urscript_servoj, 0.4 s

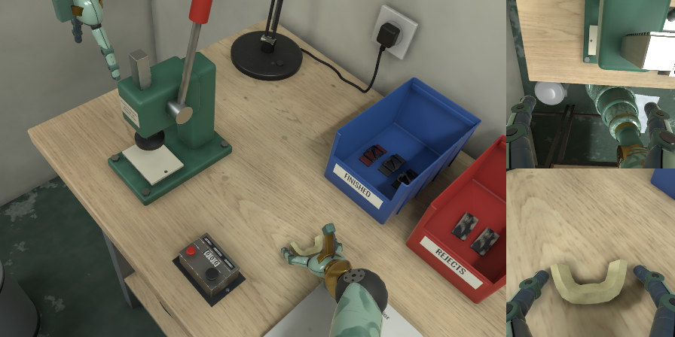R joints 75 41 -95 65 138 -37 15, 529 -125 12, 33 70 -63, 91 -42 0, 68, tips 0 -39 96, 0 39 97. L joints 127 54 -105 102 111 -98 137, 386 209 255, 0 0 -100, 0 -100 0, 83, tips 0 50 96, 0 -49 97. Torso joints 377. Camera 176 -289 664, 47 41 -78, 73 -67 9
servoj([1.3158, 0.7102, -1.6626, 1.1322, 2.4098, -0.6451, 0.2652]) # right
rq_move(48) # right
set_thumb([0.000, -0.039, 0.096]) # right
set_index([0.000, 0.039, 0.097]) # right
servoj([2.2206, 0.9404, -1.8308, 1.7760, 1.9371, -1.7083, 2.3879]) # left
rq_move(0) # left
set_thumb([0.000, 0.050, 0.096]) # left
set_index([0.000, -0.049, 0.097]) # left
set_torso([0.377])

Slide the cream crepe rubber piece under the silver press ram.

servoj([1.3158, 0.7116, -1.6596, 1.1358, 2.4037, -0.6445, 0.2700]) # right
rq_move(78) # right
set_thumb([0.000, -0.034, 0.096]) # right
set_index([0.000, 0.034, 0.097]) # right
servoj([2.2230, 0.9398, -1.8296, 1.7741, 1.9390, -1.7113, 2.3875]) # left
set_torso([0.376])
